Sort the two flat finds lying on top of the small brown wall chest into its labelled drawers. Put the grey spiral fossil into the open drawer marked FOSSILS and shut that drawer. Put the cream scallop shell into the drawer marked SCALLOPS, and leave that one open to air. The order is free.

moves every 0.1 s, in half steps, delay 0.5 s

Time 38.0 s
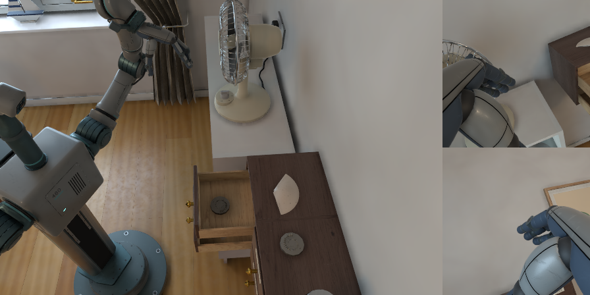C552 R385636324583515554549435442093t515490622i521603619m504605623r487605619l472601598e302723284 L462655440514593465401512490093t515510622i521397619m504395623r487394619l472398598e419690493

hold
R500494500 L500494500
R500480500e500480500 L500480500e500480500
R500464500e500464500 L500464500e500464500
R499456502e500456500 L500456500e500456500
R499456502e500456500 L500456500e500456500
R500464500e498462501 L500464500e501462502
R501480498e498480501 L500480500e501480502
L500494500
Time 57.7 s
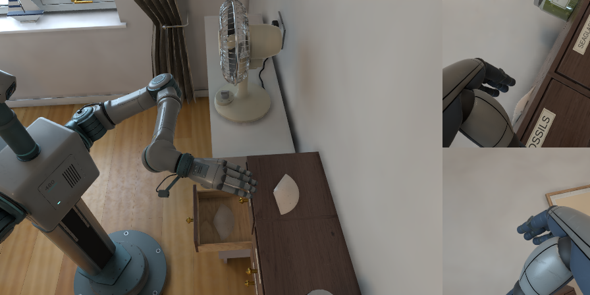C552 R385624324583515554549435442093t515490622i521603619m504605623r487605619l472601598e302711284 L511689361571570496440564547093t515510622i521397619m504394623r487394619l471398598e450692460

L515488505491502503500
hold
L500500500
hold
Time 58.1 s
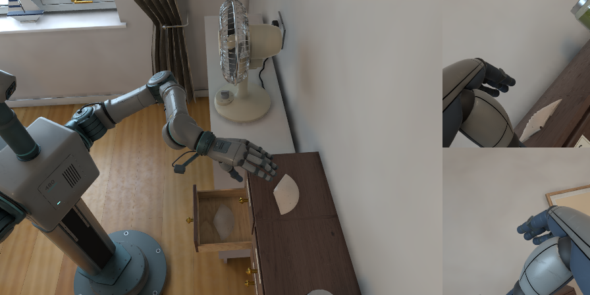C552 R385624324583515554549435442093t515490622i521603619m504605623r487605619l472601598e302711284 L521679365563573475435568536093t515510622i521397619m504394623r487394619l471398598e449693463

Lt512500500i500506502m500504500r500498499l501505503
Lt522486499i500509503r499500499l501509504
Lt522483501
Lt518468501r500504501l500504502
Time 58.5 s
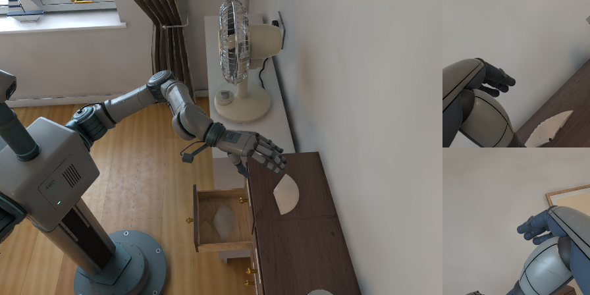C552 R385624324583515554549435442093t515490622i521603619m504605623r487605619l472601598e302711284 L524677365561573469435568533093t515510622i521397619m504394623r487394619l471398598e449693463

Lt513461497r501506501l500502501
Lt509457490r501506501
Lt506465487r500505500l499500500
Lt504477488r500506500l500499500
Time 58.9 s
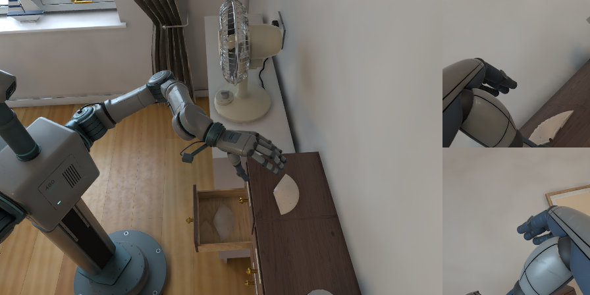C552 R385624324583515554549435442093t515490622i521603619m504605623r487605619l472601598e302711284 L524677365561573469435568533083t535499622i521405621m504398623r486394618l472406602e449693463

Lt503486491r500506500
Lt502490492r500507500
Lt501492492
Lt504493489
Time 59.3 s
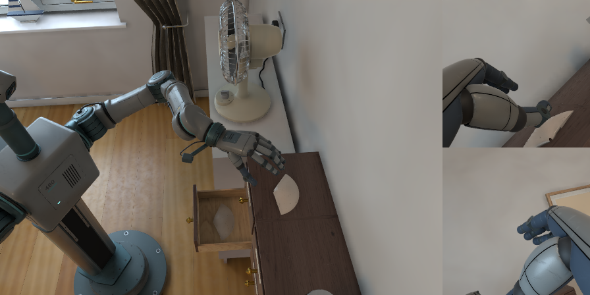C552 R385624324583515554549435442093t515490622i521603619m504605623r487605619l472601598e302711284 L524677365561573469435568533035t549452615i521406622m504398623r487401620l472408603e449693463

Lt511491483
L500502500t511491482
L502508499t509491482
L507516496502500501500t506492484
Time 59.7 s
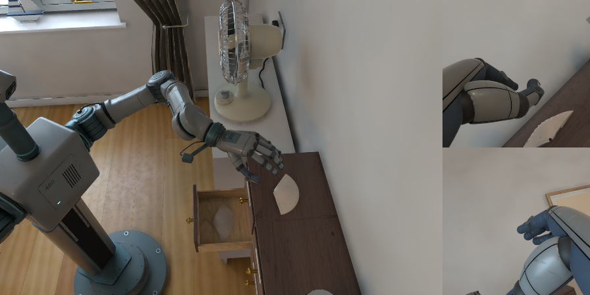C552 R385624324583515554549435442093t515490622i521603619m504605623r487605619l472601598e302711284 L524677365561573469435568533018t553435604i521406622m504398623r487409620l473407602e449693463

L515532492501500502500
L522546488501500504500
L525554487503500505500e510520488
L523556486503500505500
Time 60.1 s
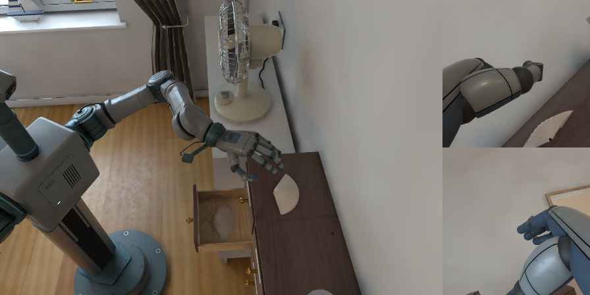C552 R385624324583515554549435442093t515490622i521603619m504605623r487605619l472601598e302711284 L524678365561573469435568533007t566424582i521406622m504398623r487409619l472407603e449693463

L518552489t499500500
L512542493501500502500
L505532497
L502524499t499500499
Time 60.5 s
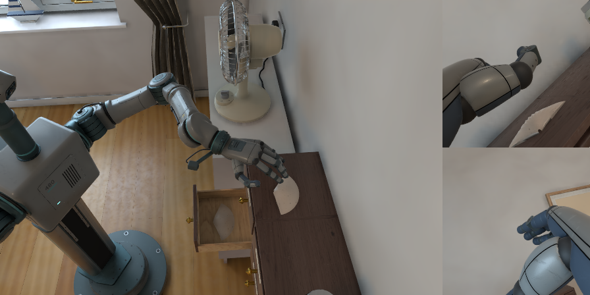C552 R385624324583515554549435442093t515490622i521603619m504605623r487605619l472601598e302711284 L528687363559575471433566534002t569419572i521406622m504398623r487409619l472407603e451696462

L500518500
L500510500t501500500
L500506500
Li499501500r501502500
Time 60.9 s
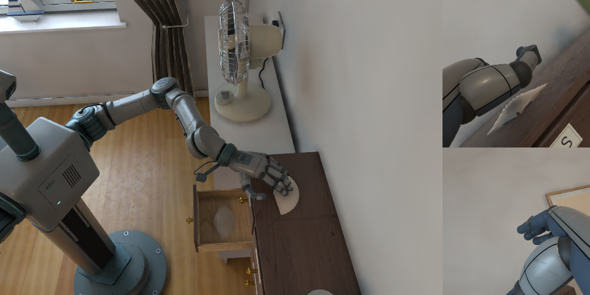C552 R385624324583515554549435442093t515490622i521603619m504605623r487605619l472601598e302711284 L531696361557577471431564534002t568419572i521406622m504398623r487409619l472407603e452698461

Lr501504500
Li499503501r501505500
Li499506501m500501500r501506500
L494504498499496502500i499510502r501507501
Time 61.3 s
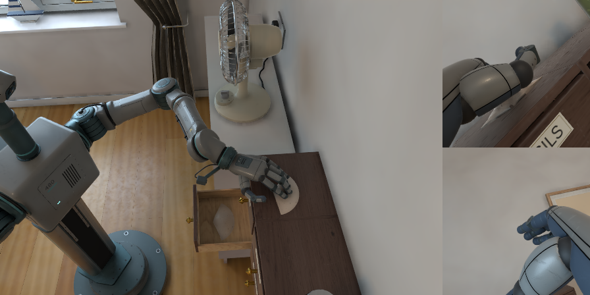C552 R384624324583515554549435442093t515490622i521603619m504605623r487605619l472601598e302711284 L531698361558576471432564534003t569419572i521405621m504398623r487408619l471407603e452699461

L488504497501492502500i500511502r501507501
L479504492503490505500i500511502r500507501
L472506490502486507500i500508501r500505501
L468508488502484507500i500503501r499501501
L466508488502482507500i500498500r500498500
L468508488504482507500i501494499r500497499e504492472
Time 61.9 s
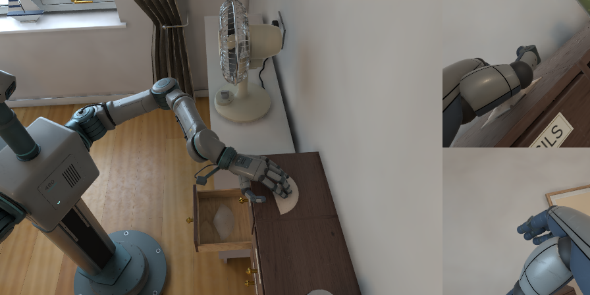C552 R384624324583515554549435442093t515490622i521603619m504605623r487605619l472601598e302711284 L530698362558576472431565532001t569419572i521407622m504399623r488410619l471407603e452699461

L468506488504482507500i501492498r501497498e505494470
L468504488502482509500i501493498r501499498
L466502488502484507500i500497499m500501500r501503499
L470500489502486507500i499502500m500503500r501506500
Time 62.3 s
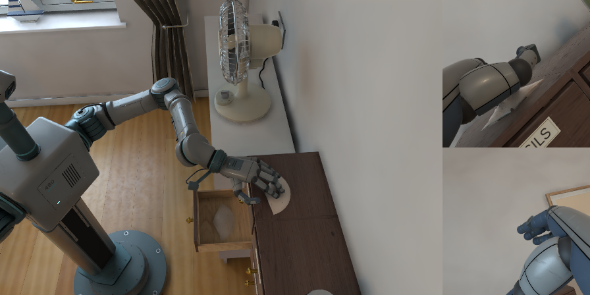C552 R384624324583515554549435442093t515490622i521603619m504605623r487605619l472601598e302711284 L524697360559578479426563525000t569419572i521409622m504399623r487411620l471407603e452696457

L476498491502486507500i499505501m500505501r501509502
L483492495503490505500m500506501r500510503
L490486497501494502500t499500500i500504501m500506501r499508503
L494476498501492504500i500503501r499507502
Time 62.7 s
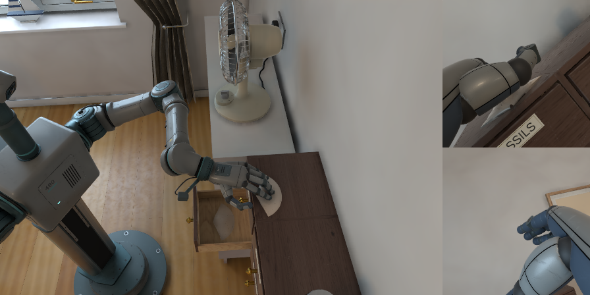C552 R385624324583515554549435442093t515490622i521603619m504605623r487605619l472601598e302711284 L517698358557581488421559516006t569419572i522400620m504397623r488406618l471407603e453694451

L490468497500488506500m500498500r499501501
L489468495500488506500i500499500m500496500r500495499
L491478495500492506500t501500500r500493498
L496488499m500498499
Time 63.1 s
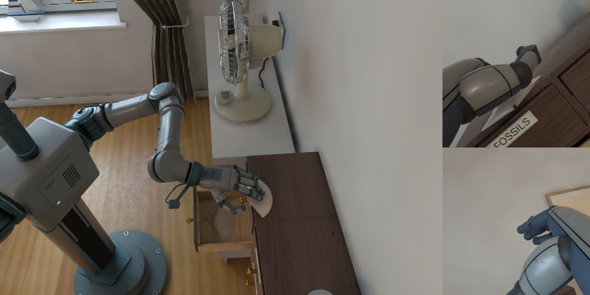C552 R385624324583515554549435442093t515490622i521603619m504605623r487605619l472601598e302711284 L512696357556583494418556510001t569419572i521405621m504401623r488412620l471407603e452692447

hold
hold
hold
L502500499501498502500t504508507i500507501m500513500r500502500l501503502
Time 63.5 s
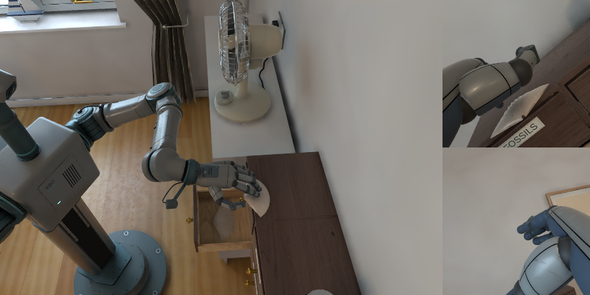C552 R385624324583515554549435442093t515490622i521603619m504605623r487605619l472601598e302711284 L510691356553585498415553503001t568419572i521406622m504400624r487413621l471407603e451687441

L506500500501498504500t503528524e502506494
L513500504500500508500t488547539i500505501
L519500508500500513500t458557540
L522500509500500515500t446548526
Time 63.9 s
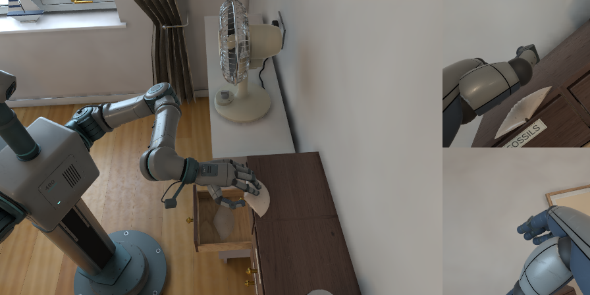C552 R385624324583515554549435442093t515490622i521603619m504605623r487605619l472601598e302711284 L510690356551586498414552503002t569419572i521405622m504399623r487410620l471407603e451687441

L523500507500500515500t459528510
L521502506500500513500t482512501
L522504504502500509500t493504499
L520506502500500506500t495501499
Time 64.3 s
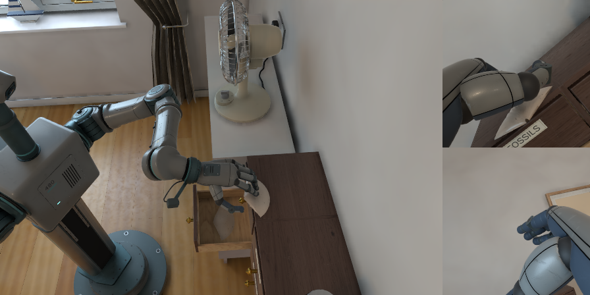C552 R385624324583515554549435442093t515490622i521603619m504605623r487605619l472601598e302711284 L512690357547588499412547502028t566455605i521412623m504412623r487411620l472411604e451687440

L516508501t497501500
L512506502
L508504500
hold
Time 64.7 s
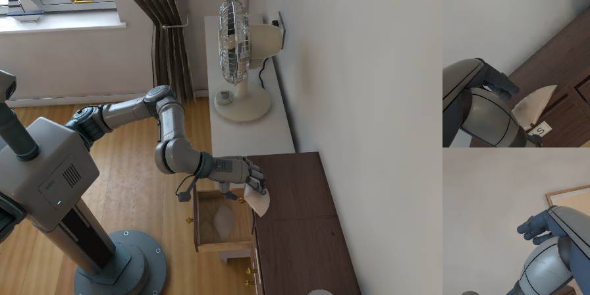C552 R385624324583515554549435442093t515490622i521603619m504605623r487605619l472601598e302711284 L516690358538593499407538502065t518492622i521412623m504412623r487411620l472411604e451687438

hold
hold
L502502501t500488500i500511500m500512500r500512500l500503502
L502504501500496500500
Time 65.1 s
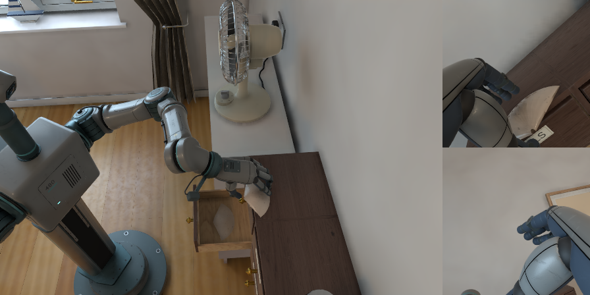C552 R385624324583515554549435442093t515490622i521603619m504605623r487605619l472601598e302711284 L519692359536593499407536502066t515493622i521412623m504412623r487411620l472411604e451688437

L506506502500492500500t500490500i500509500m500512500r500511500l500506502
L508508500500490500500t500495500i500508500m500505500l500510502
L507508498500492500500t500499500i500505500m500499500r500505500l500511502
L504508499500494500500t501500499m500502500r500504500l500509501
L506508500i500502500
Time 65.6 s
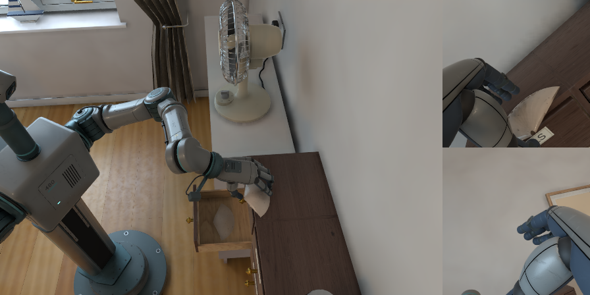C552 R385624324583515554549435442093t515490622i521603619m504605623r487605619l472601598e302711284 L520692359536593499407536502054t515488622i521418623m504418623r487418620l472412605e451688437

L506508500499498502500
Lt501498500m500501500
L502506499
hold
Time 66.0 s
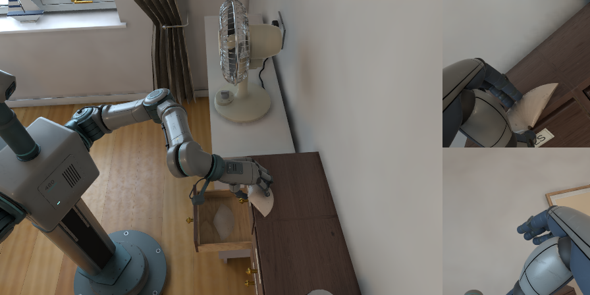C552 R384624324583515554549435442093t515490622i521603619m504605623r487605619l472601598e302711284 L521693359536593501407536496044t514483622i521424623m504424623r487427620l472424607e451687434

hold
hold
hold
hold
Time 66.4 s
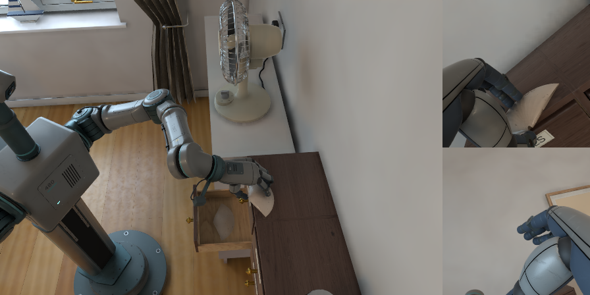C552 R384624324583515554549435442093t515490622i521603619m504605623r487605619l472601598e302711284 L521693359536593502407536494044t515484622i521424623m504425623r487429620l472427607e451687434

L502504501e503508497
hold
L502500499
L502498499
L502496501t501492499i500508499m500507499r500506500l500507501
L500494500t501490498i500509499
L500492500t501489498m500507499r500505500
L500492500t501488498i499507499r500503500
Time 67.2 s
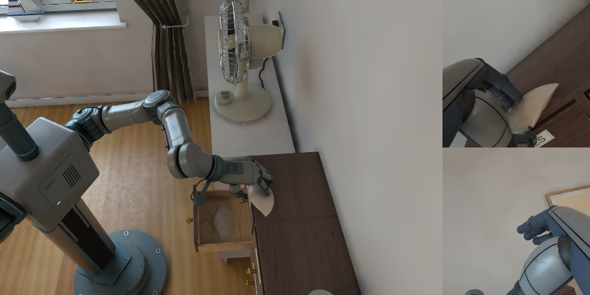C552 R385624324583515554549435442093t515490622i521603619m504605623r487605619l472601598e302711284 L521693359536593502407536495044t515484622i521424623m504425623r487429620l472427607e451688434

L498492499501500496500t500488498i499508499m500506499l501501500
L498490499502500492500t500488498i500508499m500507499r500502500l500502500
L498486501500500485500t500488498i500510499m500507499r500502500
L496484501501500477500t501488497i500511498m500506499r500503500l500503500
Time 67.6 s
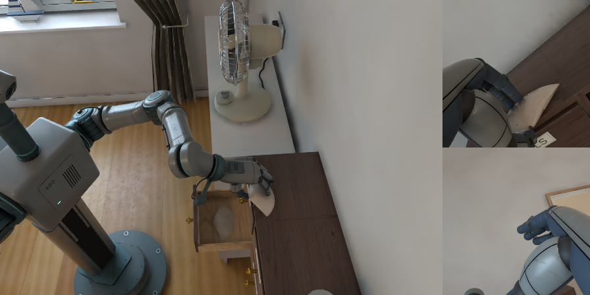C552 R385624324583515554549435442093t515490622i521603619m504605623r487605619l472601598e302711284 L521692359536593502407536494039t515482622i521428623m504428623r487434620l472433608e451687433

L494482500501500469500t501488497i499512498m500506499r500504500l500504500
L494480500502500465500t500489497i500509498m501508498r500504500l500504500
L494480498501500467500t501491497i500508498r500504500l500503500e504506516
L494482498503500470500t501492497i500508498m500505499r500503500l500503500
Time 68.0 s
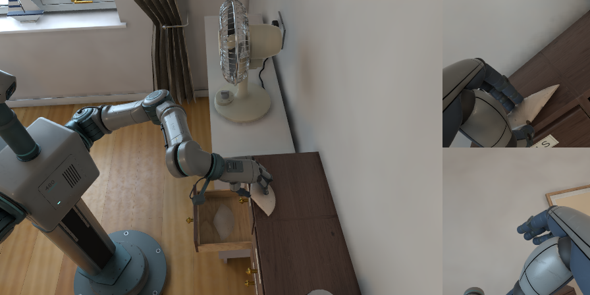C552 R385624324583515554549435442093t515490622i521603619m504605623r487605619l472601598e302711284 L521689359540592503408540495027t515475621i521432623m504433622r487437620l472435608e450686434

L496488499501500475500t501493498i499508498m500504500r500503500l500503500
L498492499500500485500r500503500l501503500
L499496502500500494500t501492497i500509497m500504499
Lt502487495i500513495m500508498r500503500l500503499
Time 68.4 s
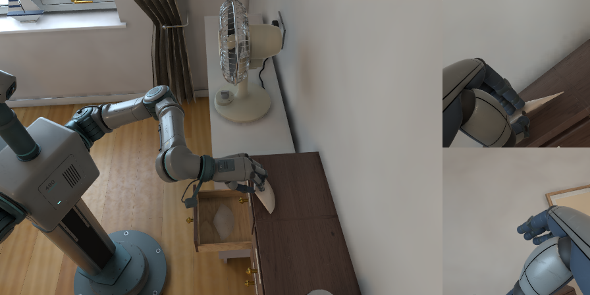C552 R385624324583515554549435442093t515490622i521603619m504605623r487605619l472601598e302711284 L521685359560580503420560496006t516463618i521442621m504441621r487441620l472439608e451687438

Lt502485495i500514495m500509498r500505500l500505499
Lt502484494i499514494r500505500l500505499
Lt501487495i499512496m500507498l500502500
L504500499500500506500t500496498i499504499m500502499r500499500l500499500
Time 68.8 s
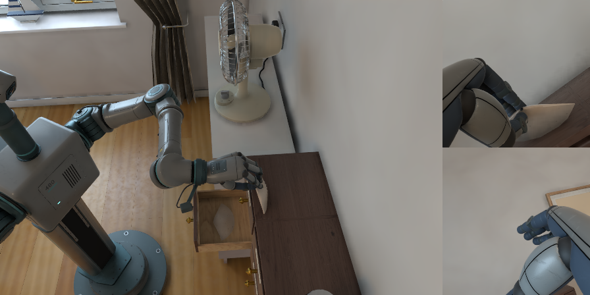C552 R385624324583515554549435442093t515490622i521603619m504605623r487605619l472601598e302711284 L520682359571570504430572496000t516460618i520445621m504445621r487445620l472443608e451687440

L509498498500500513500t500501499i499499500m500498499r500498499l500496501
L515496500499502518500t500503499i500497500m500495499r500493500l500495501
L516498501499504525500t500504499i500495501m500494499r500493500l499493501
L518504501498504527500t499511502i500488501m500489500r500486500l500492501
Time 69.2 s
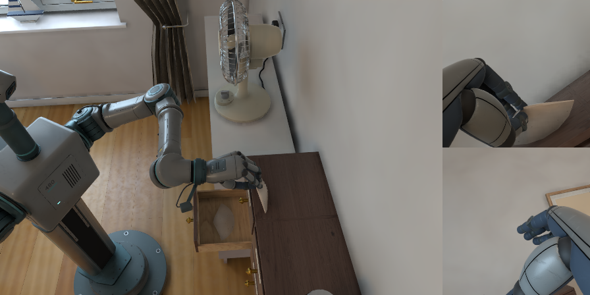C552 R385624324583515554549435442093t515490622i521603619m504605623r487605619l472601598e302711284 L520682359572569504431572496000t516459618i522446621m504447622r487449620l472448606e451687440

L518512501498504527500t499510503i499490501m500491501r500488500l499490500
L518518501499504523500t499508503r501493499l500492500
L518520501501504519500i500499500l501494500
L516518503500504515500t500502501
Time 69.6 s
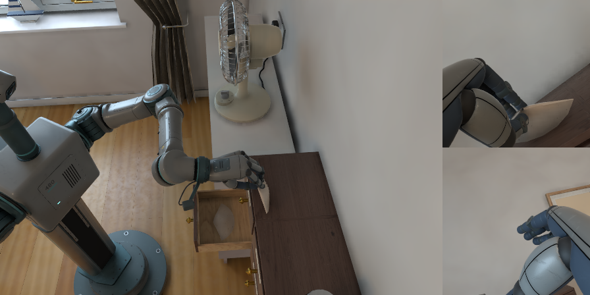C552 R385624324583515554549435442093t515490622i521603619m504605623r487605619l472601598e302711284 L522681359564577503423564496004t516462618i522443622m504444622r487444620l472444607e450686438

L512516503499502510500e504512495
L508512502
L504508501
L500502500500500500500
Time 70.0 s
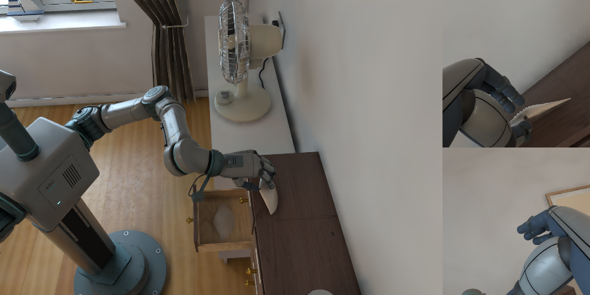C552 R385624324583515554549435442093t515490622i521603619m504605623r487605619l472601598e302711284 L526685359548588501412548499025t515473621i521433623m504434622r487432620l471433608e450685435

Lt501495499
L500500500t502486496i499505499m501503499
Lt502478493i499510498m501505499r500505500l500505500
Lt502479492i499511497m500506498l499502500
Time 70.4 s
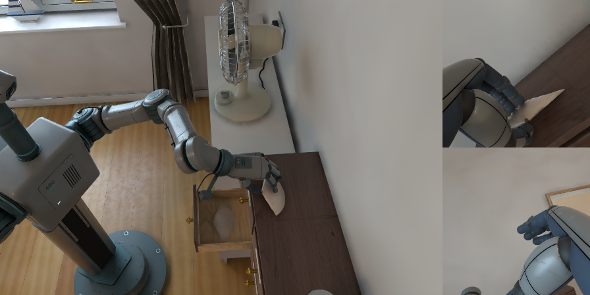C552 R385624324583515554549435442093t515490622i521603619m504605623r487605619l472601598e302711284 L528688359543590500410543500026t515475622i521433623m504434622r488432619l473431608e451687434

L502504499501498502500t501490497i500505499m500501499r500499501l499498500
L506508500500498506500t500508501i500494500m500492500r500488501l500491499
L509512498500498508500t499519502i500487500m500488500r500486500l501488499
L511512499499496510500t499520502i500487500m500487501r500489499l501487498
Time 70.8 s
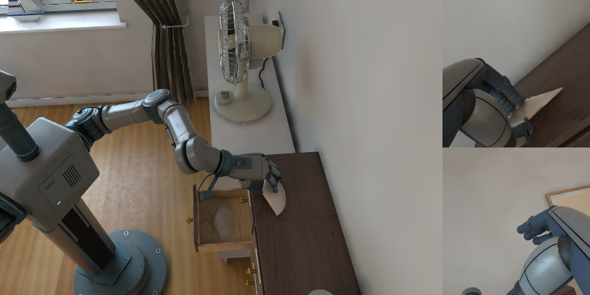C552 R385624324583515554549435442093t515490622i521603619m504605623r487605619l472601598e302711284 L528688359543590500410543500021t516469620i521433623m504434622r488433619l473431608e451687434

L504506501500494513500r500492499l500492499
L496502501500496513500t500506500i500497500l500496499
L492502498500496513500t500505501m500499500r500498500
L493502496500496513500t500505501
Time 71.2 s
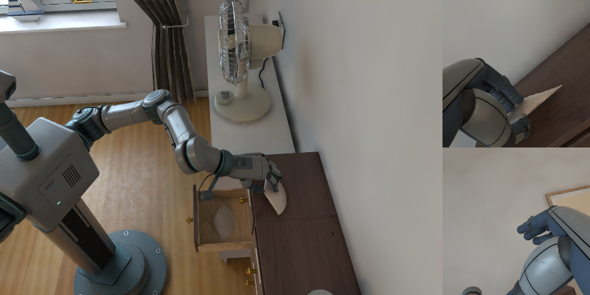C552 R384624324583515554549435442093t515490622i521603619m504605623r487605619l472601598e302711284 L528689359541591500409541499026t515470620i521429623m504429622r488429620l472428608e450687432

L495502496498496512500t500505501i500501500
L495504496498498512500
hold
Lt500504500
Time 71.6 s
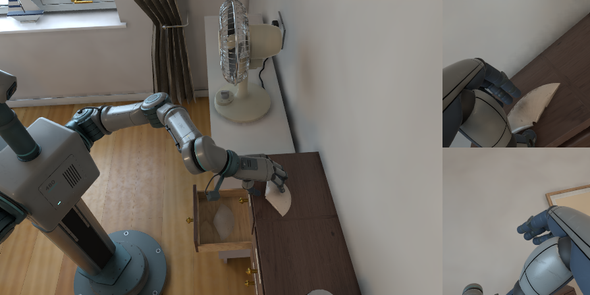C552 R385624324583515554549435442093t515490622i521603619m504605623r487605619l472601598e302711284 L528690360532595501405532496050t515483621i521418623m504419623r488419619l472418606e449686428

Lt500505500
Lt500502500
Lt500498500
hold
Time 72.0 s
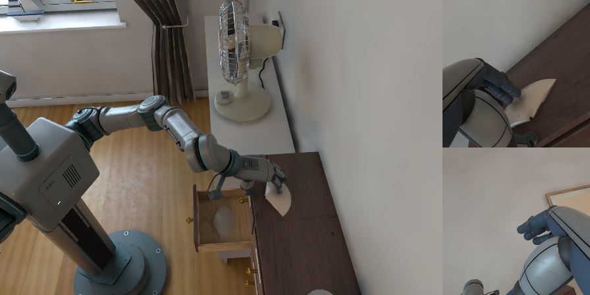C552 R385624324583515554549435442093t515490622i521603619m504605623r487605619l472601598e302711284 L527690359523597502403523493051t515485622i521419623m504419623r488419619l472417606e448685424

L502498501
hold
Lt500498500
hold
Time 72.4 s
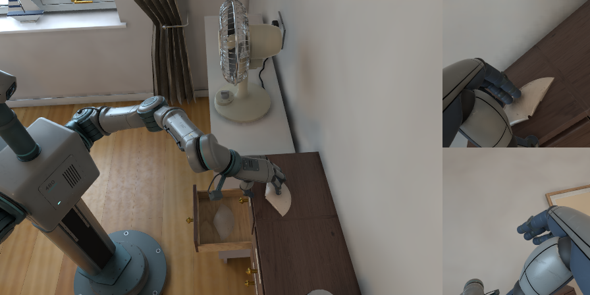C552 R385624324583515554549435442093t515490622i521603619m504605623r487605619l472601598e302711284 L526690359523597502403523493055t515488622i521419623m504419623r488419619l472417606e448685424

hold
L509498498500494506500t500497499
L518496495498490514500
L519498491498490514500t500499500
L512502493498492512500t500501500
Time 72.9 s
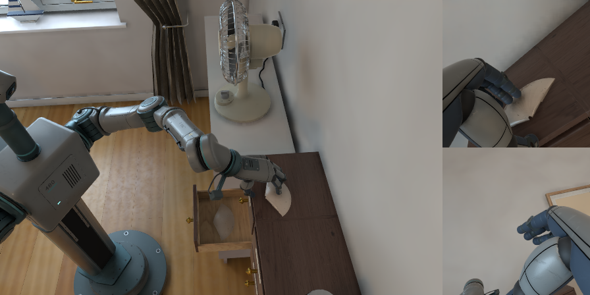C552 R385624324583515554549435442093t515490622i521603619m504605623r487605619l472601598e302711284 L527690359523597502403523493054t515487622i521419623m504419623r488419619l472417606e448685424

L504506499500494508500
L501510502e473498458
L503508505500496500500m500501500
hold
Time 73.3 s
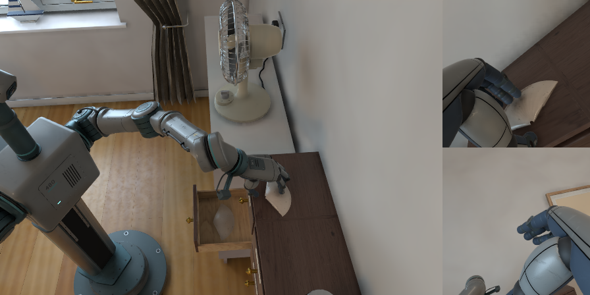C552 R385624324583515554549435442093t515490622i521603619m504605623r487605619l472601598e302711284 L529690358515599502402515488051t515485622i521419623m504419623r488419619l472417606e443683412

Lm500502500
hold
Li500499500
L499506498e526504526
